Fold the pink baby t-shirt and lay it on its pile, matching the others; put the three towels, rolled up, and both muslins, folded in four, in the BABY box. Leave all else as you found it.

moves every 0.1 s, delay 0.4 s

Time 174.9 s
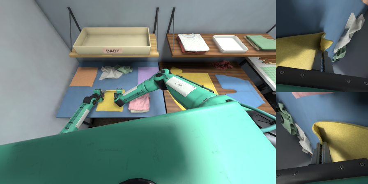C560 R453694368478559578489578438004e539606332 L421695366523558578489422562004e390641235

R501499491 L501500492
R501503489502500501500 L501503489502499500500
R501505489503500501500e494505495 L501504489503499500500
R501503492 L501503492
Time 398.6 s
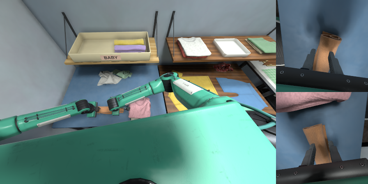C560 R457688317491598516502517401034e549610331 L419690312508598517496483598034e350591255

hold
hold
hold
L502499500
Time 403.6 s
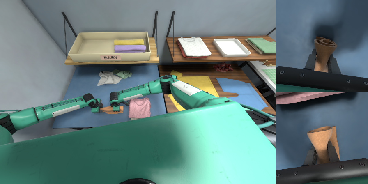C560 R455699323491600499504500400027e547613329 L420701319509600500496500600027e357597265

R501474499e501487510 L501474500
R501472499 L502472500e494486502
R503469502501500500500 L503469503501500500500
R505466504502500500500 L505466505502500500500
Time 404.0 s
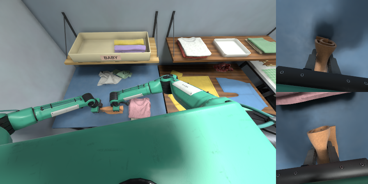C560 R455697323491600499504500400027e548613329 L420698319509600500495500600027e356596265

R508465507503500499500 L508464507503500501500
R510463510505500500500 L511462510505500501500
R513460514506500500500 L513460513506500500500
R514460515506500500500 L514460514506500500500
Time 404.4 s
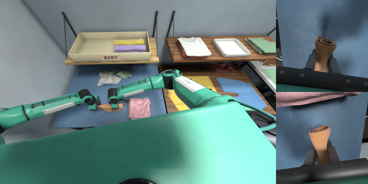C560 R455684324491600501504501400027e550607333 L421685320509600501496499600027e353590264

R509475510 L510474509
hold
R501499499
hold
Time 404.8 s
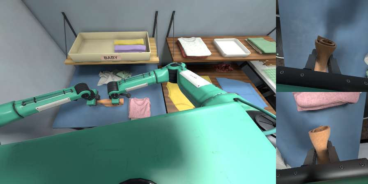C560 R460667329491599508504509400027e554599339 L425668325508599509495491600027e351585265

hold
hold
hold
hold
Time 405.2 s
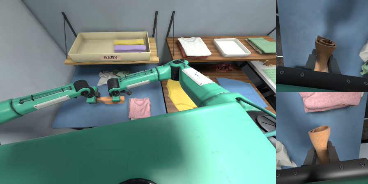C560 R461663330491599510504510401027e557595340 L427664327508599511495490599027e351584266

hold
hold
hold
R508485503503501500500e506489505 L508484503503500500500
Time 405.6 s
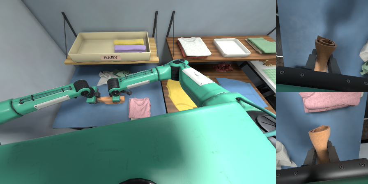C560 R461663330491599510504510401027e557595340 L427664327508599511495490599027e351584266

R515470508505501500500e513480509 L515469508505500500500
R518464510505501501500e516478509 L518464510505500500500
R518465509504501500500 L518465510504501501500
R517466510504501500500 L517465510504501501500
R516465512504501500500 L517465511504500500500e505488517
R516466512504500500500 L516466512504500500500
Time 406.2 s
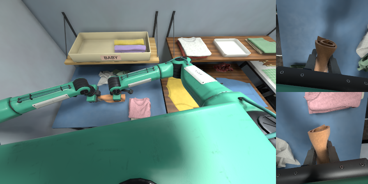C560 R464657332491599514503514401027e560591342 L430658329509599514495486599027e352582268

R516466512503500500500 L516465512503500500500
R516466512502501500500 L517465512502500500500
R515465512502500500500 L516465513502500500500
R516465513 L516464514
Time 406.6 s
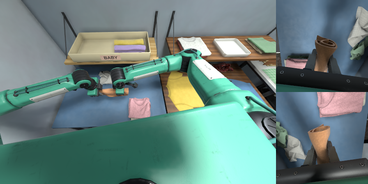C560 R471642337491598520502520402027e567582345 L436643333508598521496480598027e353578274

R515464513 L515464513
R514462514501501500500e514476501 L515462513501500500500
R514461514e513476500 L514461514
R514461515e513479499 L514461514
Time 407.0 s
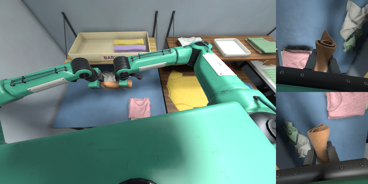C560 R477627343490597524502524403027e574573347 L443628339508597524496476597027e357573282

R514463516e514479499 L514462515
R514465517 L514464517501500500500e515483519
R513467518 L514467518
R513472519501500500500 L513471519
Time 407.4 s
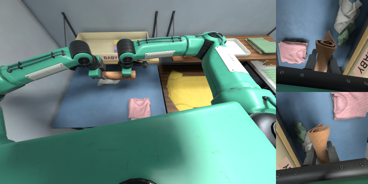C560 R483611349490596525501525403027e581564347 L449612346508596525496475597027e362567290

R513478521 L513478520
R513481526499500500500 L514480525499500500500
R514484530497500500500 L514484529498501500500
R515486534496500500500 L515486535497500500500
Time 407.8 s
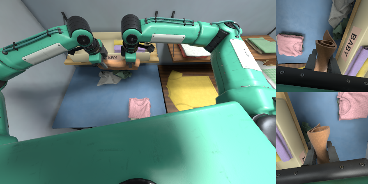C560 R489595357490596525501525403027e586554346 L455597353508596526496474597027e368559298

R514488537495499499500 L514488537495500500500
R512491538494500499500 L512490537494500500500
R509495536494500500500 L509494536494500500500
R506502535494500500500 L506502535493500500500
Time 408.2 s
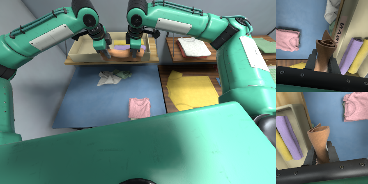C560 R495587368490597523501523403027e591551345 L460588365508597524497476597027e377555306

R503510534493500500500 L504511534493500500500
R502517528494500500500 L502517529494501500500
R501520522495500500500 L500520522495500500500
R500519512496500500500 L499520512496500500500e518506507
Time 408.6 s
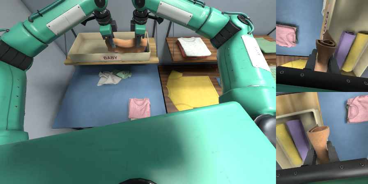C560 R500583385491599514502514401027e590550344 L466584381508599515497486599027e391551315

R499516504497500500500 L499517505498500500500e511505504
R499514500 L499515501499500500500
R500512499499500500500e494504502 L499513499499500500500
R500507499 L499508499
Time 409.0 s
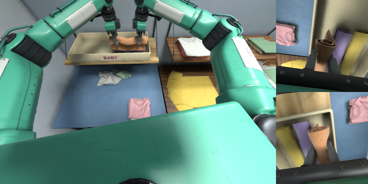C560 R502590398491600504502504400027e584553346 L467591394509600504497497600027e405553320

R500502499
hold
hold
hold
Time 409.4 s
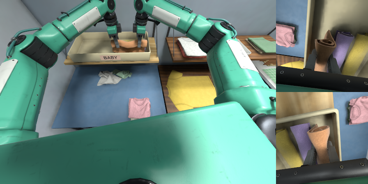C560 R502597400491600500502500400027e582556347 L467598396508600500497500600027e407555321

L500499498
R499498498 L499499498
R498498498 L499499497
hold
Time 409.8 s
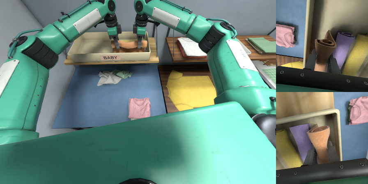C560 R502598400491600500502500400027e583556346 L467599397508600500497500600027e407555321

hold
hold
hold
hold
hold
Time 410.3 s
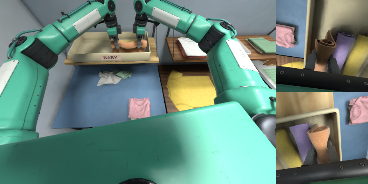C560 R501597399491600500502500400027e582556346 L467599396508600500497500600027e407555321

R500499498499500500500 L500499498499500500500
R500500496494499499500 L500500495494500499500
R500501494489499499500 L500501493489501499500
R499502493488500500500 L499503493487501500500
R500504493489500500500 L500504493489500500500
R500506493491499500500 L501506493491500500500
R499508493493499500500 L500508494493501500500
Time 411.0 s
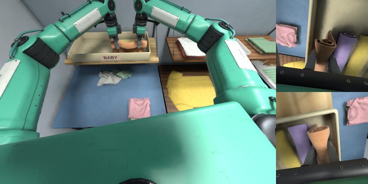C560 R502598399492599493503494400027e581556347 L467599395509599494497506600027e408555322

R499508498 L499509498
R500507504500501499500 L499508503500500500500
R500507507502500499500 L499507506503499500500
R499507507504500500500 L499506507504500500500
